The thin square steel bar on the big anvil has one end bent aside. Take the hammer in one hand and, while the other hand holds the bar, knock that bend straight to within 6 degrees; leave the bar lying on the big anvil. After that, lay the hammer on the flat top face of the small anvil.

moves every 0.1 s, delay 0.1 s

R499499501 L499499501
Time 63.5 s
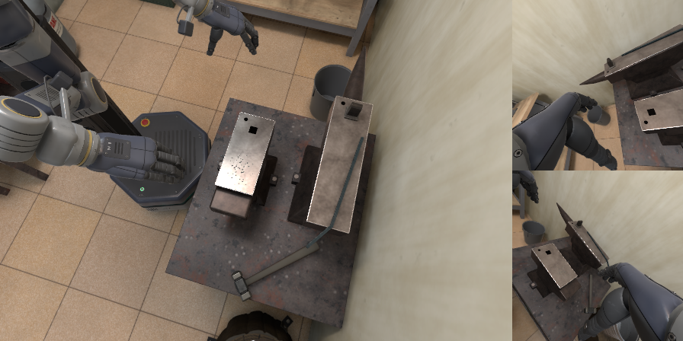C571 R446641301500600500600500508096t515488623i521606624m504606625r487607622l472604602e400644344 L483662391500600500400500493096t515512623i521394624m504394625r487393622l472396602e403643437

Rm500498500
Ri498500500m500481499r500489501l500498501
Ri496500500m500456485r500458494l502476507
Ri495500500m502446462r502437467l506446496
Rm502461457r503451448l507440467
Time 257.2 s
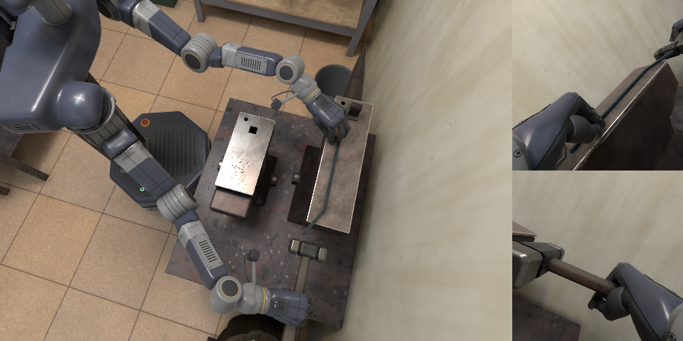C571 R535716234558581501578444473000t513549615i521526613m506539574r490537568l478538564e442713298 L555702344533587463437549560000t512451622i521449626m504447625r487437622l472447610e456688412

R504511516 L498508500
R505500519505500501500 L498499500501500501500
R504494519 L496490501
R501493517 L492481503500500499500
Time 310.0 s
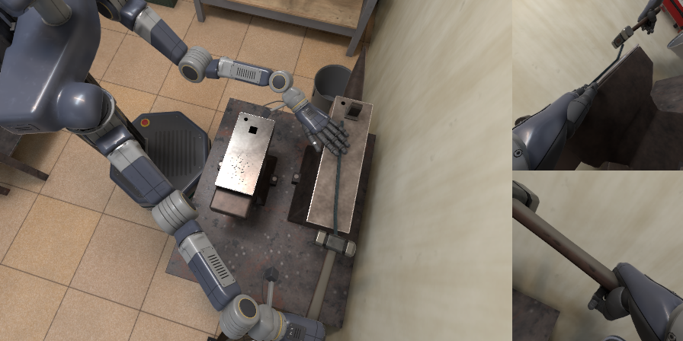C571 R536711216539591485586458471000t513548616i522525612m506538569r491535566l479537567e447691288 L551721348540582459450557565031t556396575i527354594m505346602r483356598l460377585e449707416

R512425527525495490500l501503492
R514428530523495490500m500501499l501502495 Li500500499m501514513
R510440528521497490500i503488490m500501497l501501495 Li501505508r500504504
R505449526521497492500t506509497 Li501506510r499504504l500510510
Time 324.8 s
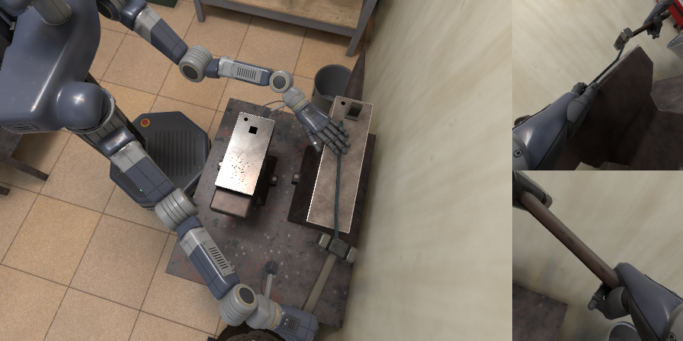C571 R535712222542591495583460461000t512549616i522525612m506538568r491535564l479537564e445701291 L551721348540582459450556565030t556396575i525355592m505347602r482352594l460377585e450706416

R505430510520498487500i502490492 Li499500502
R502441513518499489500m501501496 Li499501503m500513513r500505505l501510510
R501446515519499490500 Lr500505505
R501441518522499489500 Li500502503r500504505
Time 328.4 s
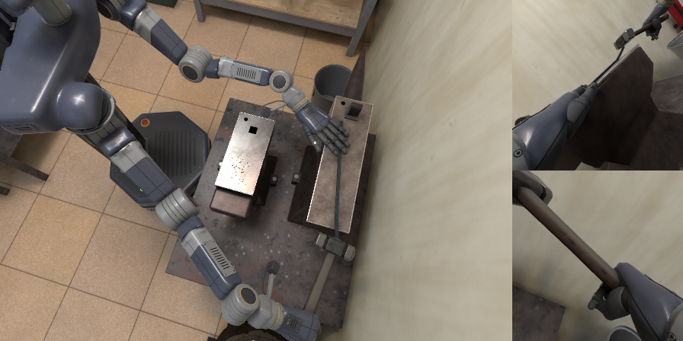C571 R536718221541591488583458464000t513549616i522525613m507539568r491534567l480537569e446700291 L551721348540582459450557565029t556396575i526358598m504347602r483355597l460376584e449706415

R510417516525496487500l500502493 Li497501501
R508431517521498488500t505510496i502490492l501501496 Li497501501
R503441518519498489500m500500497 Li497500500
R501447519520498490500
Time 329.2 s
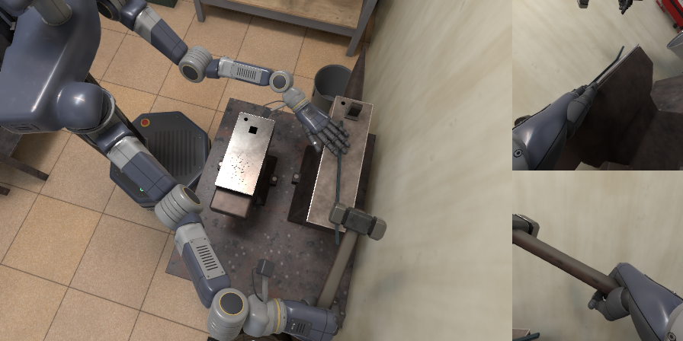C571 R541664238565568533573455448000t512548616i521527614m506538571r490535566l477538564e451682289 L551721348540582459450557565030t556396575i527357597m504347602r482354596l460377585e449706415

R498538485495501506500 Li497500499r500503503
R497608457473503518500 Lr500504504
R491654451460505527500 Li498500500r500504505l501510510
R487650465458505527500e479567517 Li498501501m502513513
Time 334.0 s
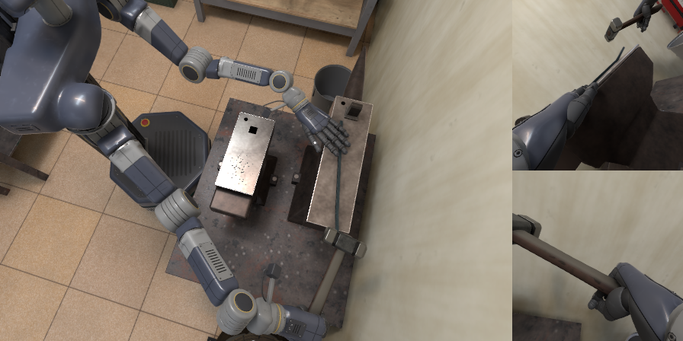C571 R539695228553584514578459452000t512548616i521527613m506538571r490534566l477537564e448693289 L551721348540582459450557565030t556396575i527357597m505347602r482352594l461378586e449707415

R502443518520498489500 Lr500504502
R502435521522498488500 Li496500500r500503502l501506507
R500442521522499489500 Lr500501499
R500458516517499492500 Li497501500
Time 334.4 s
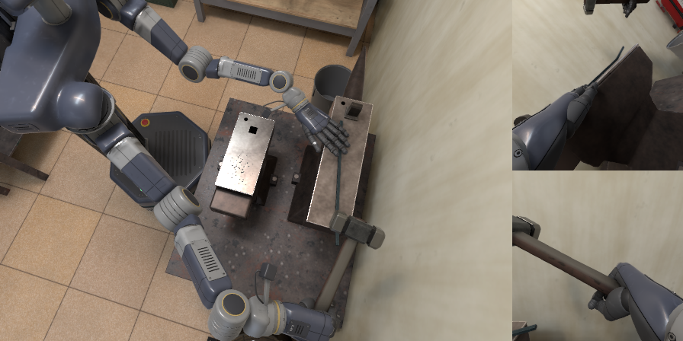C571 R540670237563570533573460445000t512548616i521526613m506538571r490534566l477538564e450684288 L551721348539582459450557565031t556396575i527355595m504345600r482355595l460375582e449706415

R499502500504500500500 Lm501513513r500501501
R498575474483502513500 Li497502501m501513514r500501502
R494637458466504524500 Li497501501m501514514l501510511
R488662464458504529500 Li498500500r500499499l501511512
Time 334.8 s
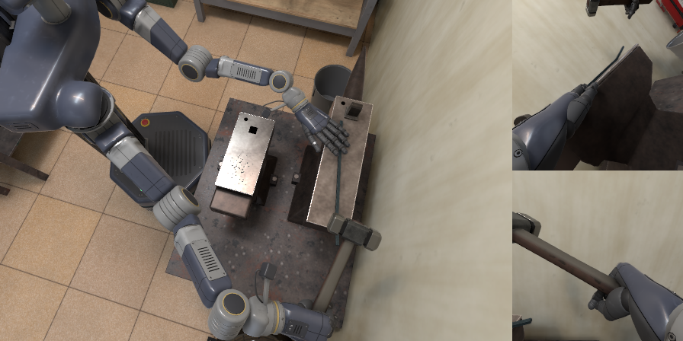C571 R539686231556580521576460449000t512548616i521526613m506538571r490534566l477538564e450685288 L551721348539583460449556565031t556396575i526355595m504345599r482354595l460374581e449706415

R490609484469502520500 Lm501515515r500500501l501512512
R500492502503499500500 Lr500502503l500512513
R507423510524497488500m500501499l500503492 Li497501501m501515515r500501502l500512512
R508420513522498486500 Lr500501502
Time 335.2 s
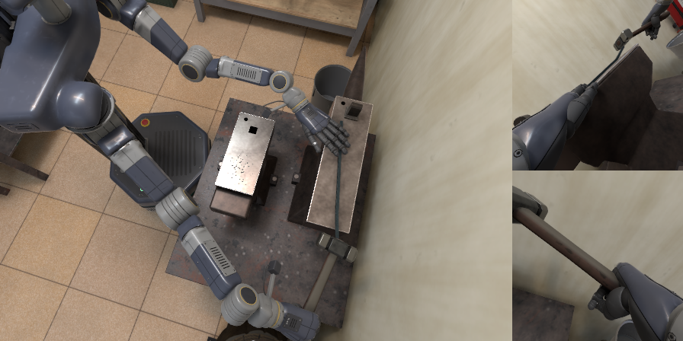C571 R537711224544590503581462456000t512548616i521526613m507538569r490535564l478538564e446699291 L551721348539583460450556566031t556396575i526356595m504346600r482354595l460375583e449706415

R506434515518498487500l502501496 Li498500501m501515515r500501502l501513512
R502443516518498489500 Lr501503504l501512512
R502443518521499489500 Li498501502r501503503
R501436522522499488500 Li498502502l501512512
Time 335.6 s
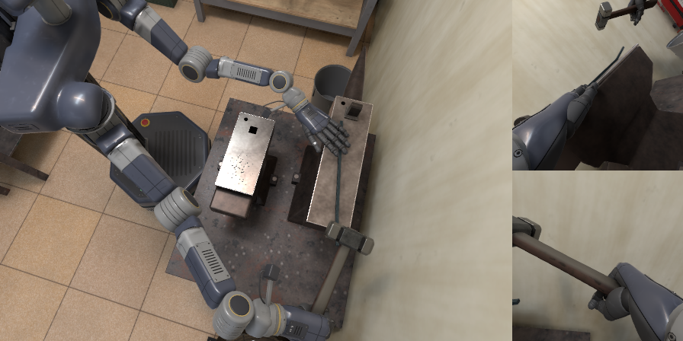C571 R540684231557579523576460449000t512548616i521526613m506538571r490535566l477538564e449688289 L551721348540582459450557566030t556396575i526356596m504346601r482353595l459377585e449706415

R500441522521499489500 Lr501503504l501512511
R500458516517499492500
R499502500505500500500 Ll502512511
R498576474483502513500 Lr501504504
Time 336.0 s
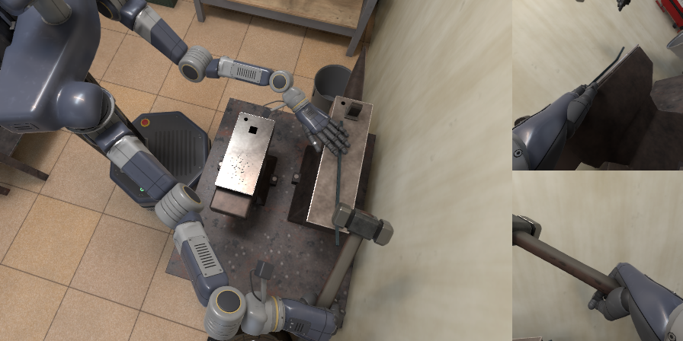C571 R540663239566565538572461442000t512548616i521526613m506538571r490535566l477538564e452681289 L551721348540582459450557566030t556396575i526357597m504347602r482354596l460379586e449706415

R495637458466503524500 Ll502510510
R489663464457504529500e478568515
R489609483469502520500e482555517
R499491502503499500500e498497499 Lr500502502e502495502
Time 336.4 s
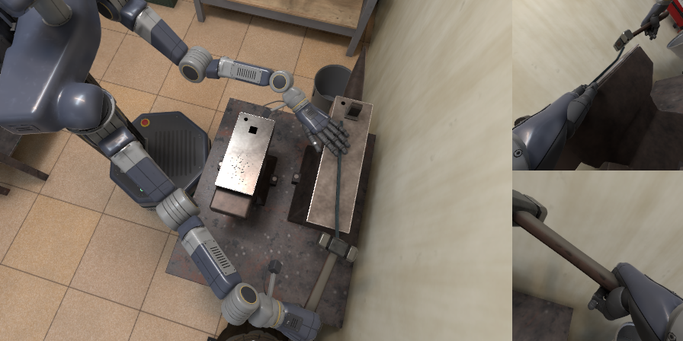C571 R536720224540591493582461459000t513549616i522525612m507539568r491535565l479537567e446700291 L551721348540582459450557565029t556396575i527357597m504347602r483356598l460378586e449706415

R507422510524497488500m500501498l500503491e508459487 Ll502510510
R509420513522497486500i502492493e508464490 Le500494501
R506434515519498488500i502490492m500500497l501501496 Lr500502503
R502442515519498489500 Li498501502
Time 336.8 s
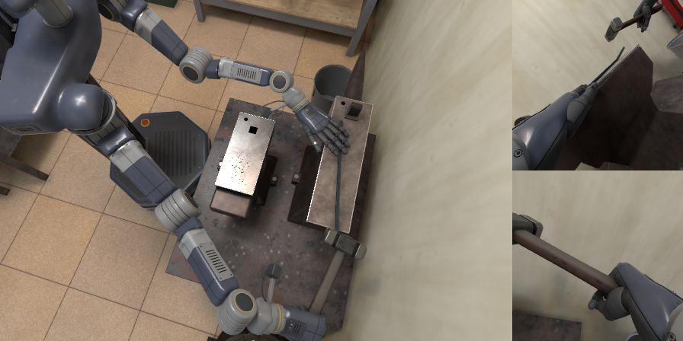C571 R539695228552584513578460452000t512548616i522526612m506539571r490535566l477538564e448693289 L551721348540582459450557565030t556396575i527357597m504347602r483356598l460377585e449707415

R502444518521499489500 Lr500501502
R502436522522499488500 Li498501501m501514513
R500440522521498489500 Li498500500r499502502l502510510
R499458516516499492500 Lr499504504
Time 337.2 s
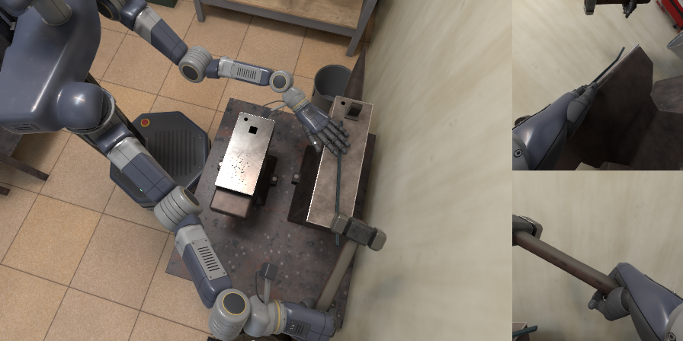C571 R541670237563570533573460445000t512548616i521526613m506538571r490535566l477537564e450684288 L551721348540582459450557565029t556396575i527357597m504347602r483353596l460377585e449706415

R499502499504500499500 Li498501501
R498576473483502512500 Li498500500
R494637458466504524500
R489663465458504530500 Li498501500
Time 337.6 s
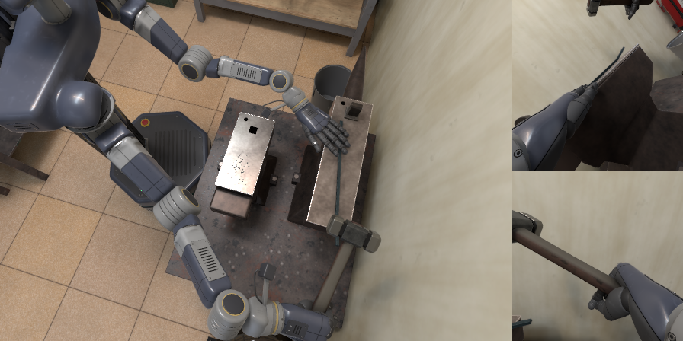C571 R539686231557580521576459449000t512548616i521526613m506538571r490535566l477538564e450686288 L551721348539583459450556566030t556396575i527356597m504347602r482355597l460377585e450705415

R490609484469502521500 Li497500500
R499491502502499500500 Li497500500m502513513r500502502
R506422510524497487500m501501498l501503491
R508420513523497486500 Li497501501
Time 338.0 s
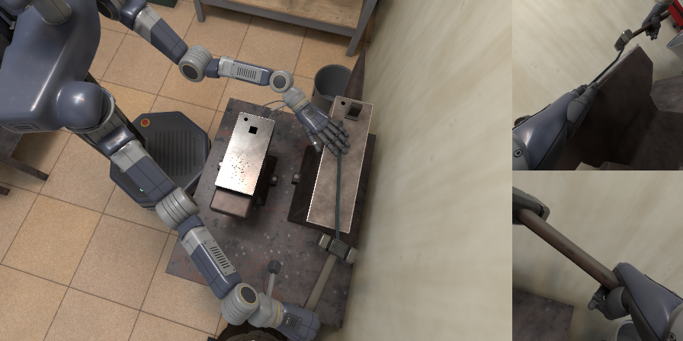C571 R537711224544590502581461456000t512548616i521526613m506538569r490535564l478538564e446700291 L551721348540582460450556566030t556396575i527356597m504347602r482356597l460377585e449706415

R506434515519498488500m501501497l502501496 Lr501502503
R502443516518499490500
R502443518520499489500 Lr501502502
R502436522522499487500
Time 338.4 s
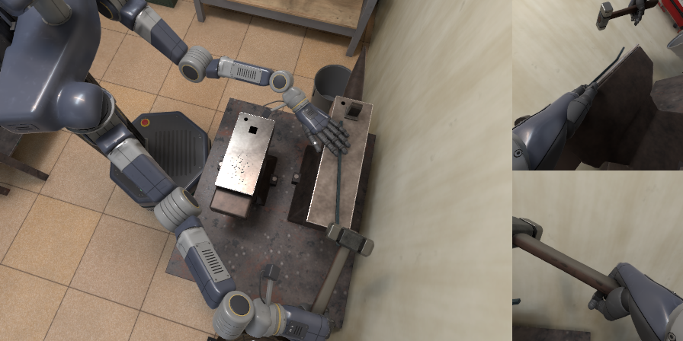C571 R540684231557579523576460449000t512548616i521526613m506538571r490535566l477537564e449688289 L551721348540582459450557565030t556396575i527357597m505346602r482355597l460377585e449706415

R500441522521499489500 Lr500502503
R499458516517499492500 Lm501514513r500502503
R500477508512499495500
R501491503 Lr500502502
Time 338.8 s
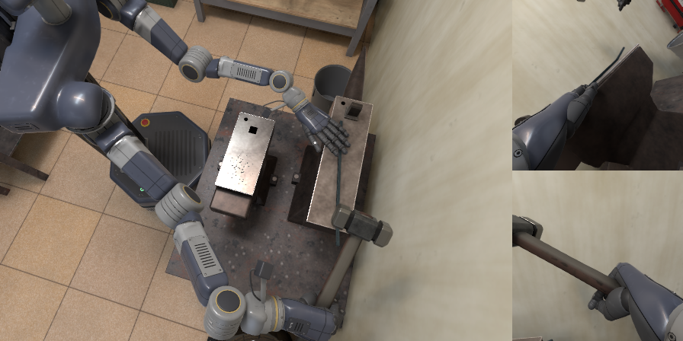C571 R540663240566564539571461442000t512548616i521526613m506538571r490535566l477537564e452682289 L551721348540582459450557565029t556396575i527357597m504347602r482354596l460377585e449706415

R500496502 Lr501502502
Li496500501m501513513r501503503
Lr501503504
Lm501513513
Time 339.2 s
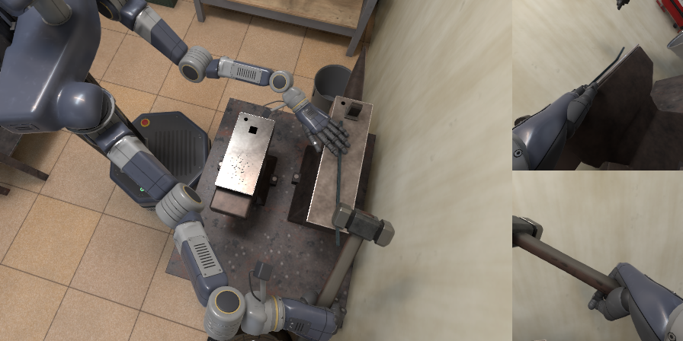C571 R541662240567563540571461442000t512548616i521526613m506538571r490535566l477537564e452681289 L551721348540582459450557565030t556396575i527356597m504347602r482355597l460377585e449706415

Li496500499
Li496500500l501510510
hold
R500497500 Li496501500r501504504
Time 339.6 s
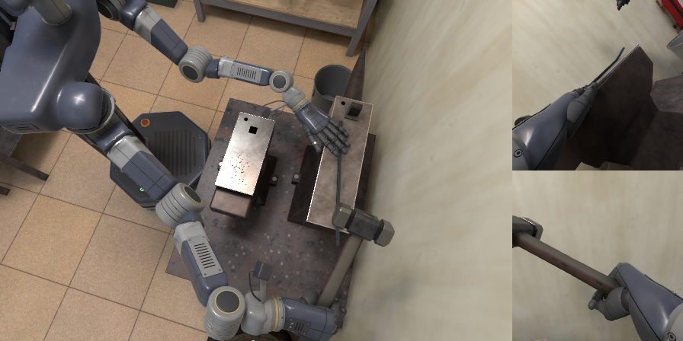C571 R541662240567563540571461442000t512548616i521526613m506538571r490535566l477537564e452681289 L551721348540582459450557565030t556396575i527357597m504347602r482354596l460377585e449706415

Li496500499
hold
Li496501500r500503503
Li497500498l502509509
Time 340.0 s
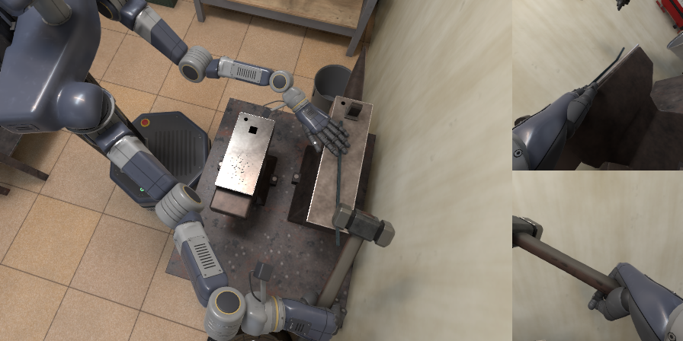C571 R541662240567563540571461442000t512548616i521526613m506538571r490535566l477537564e452681289 L551721348540582459450557565030t556396575i527357597m504347602r482356598l460377585e449706415

Li497500498
R501501501505500499500 Li497501499r501503503
R503509501506500498500 Li497500498
R502557485492501507500 Li497499496r501502502
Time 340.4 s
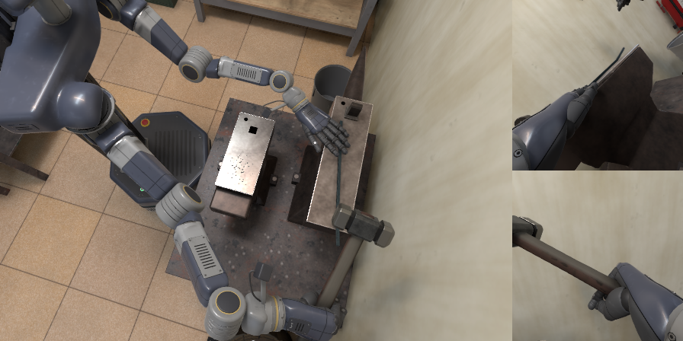C571 R541663240567562540571461441000t512548616i521526613m506538571r490535566l477537564e452681289 L551721348539582459450557565030t556396575i527357597m504347602r482357598l460378585e449706415

R498616464472502519500 Li497498495r501501502
R491656462459503529500 Li497497493m501513513
R487652475457504529500e479565520 Li497496494r501503504
R494551495486501510500e489527508 Li497499498r501503504
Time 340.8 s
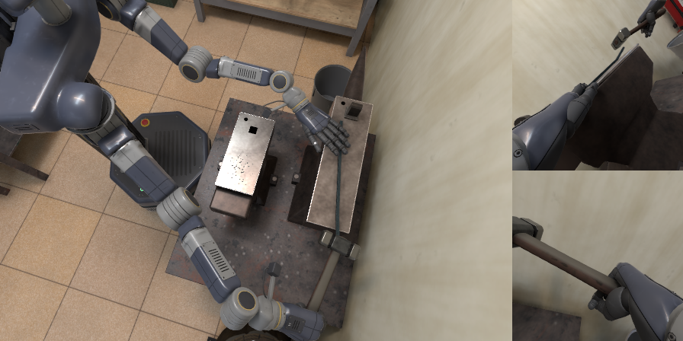C571 R538716226545589501581460457000t513549616i522525612m507538570r490535565l477537564e448696291 L551721348540582459450556565031t556396575i526355592m505346601r483354597l461377585e449706415

R504445507519498491500i502493494m500501498l501503493e505473489 Li499502503r500503504e502494501
R508415511525497485500 Li502503505r500503504
R507429513519497487500i502492494m500501498 Li502503506m500514513r500504505l501509509
R503439515518498489500m501501496l502501495 Li502503506r500505506l500509509
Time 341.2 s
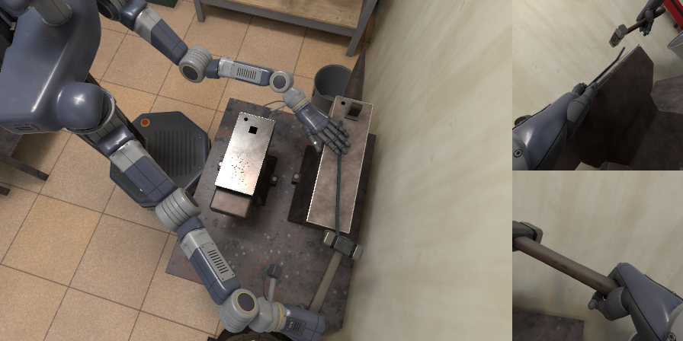C571 R540701228553584515578460452000t512548616i522526612m506538572r490534566l477538564e448695290 L551721348540582459449557565031t556396575i525354592m505346602r483352595l461377585e449706415

R502443516519498490500 Li502504505r500506507
R502437519521499488500i502489491 Li501504505r500506506
R500434522523499487500 Lr499505505
R499449517519499490500 Li499502503m500513513
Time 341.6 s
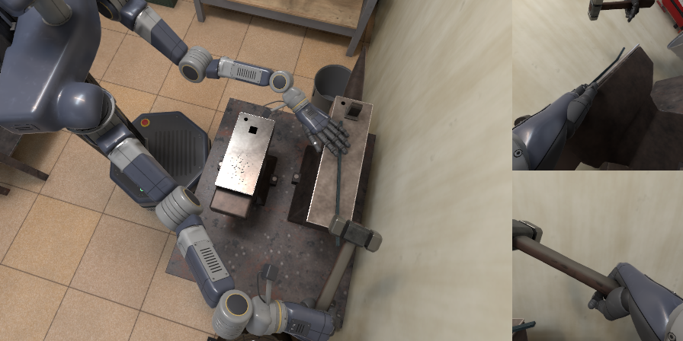C571 R542675236564569533573460445000t512548616i521527613m506538572r490534566l477537564e450687289 L551721348540582459450557565030t556396575i528356596m504347602r483355597l460377585e449706415

R499475509512499495500 Li499502503
R499542487493501507500 Li498502502
R498612465473503520500 Li498503503m501513513
R492657462460504529500 Li498503503
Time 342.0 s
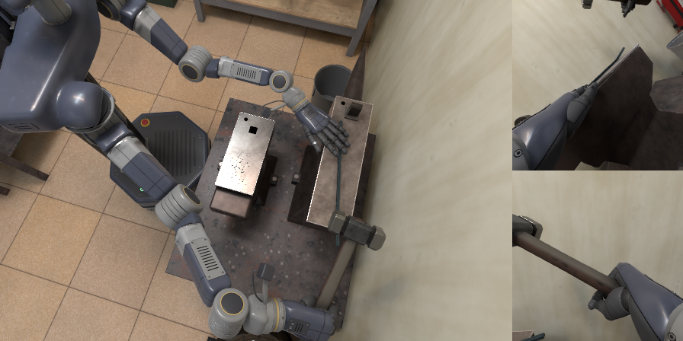C571 R541679235563572530573459446000t512548616i521526613m507538572r490534566l477537564e451685289 L551721348539582459449556565030t556396575i528357597m504346602r482355598l460377585e449706415

R487652475457503528500 Li498502502r501503503
R493552495485501510500
R503445507519498491500i502491493m500501498 Lr501503503
R508415511525496485500l500503493 Lr501504504
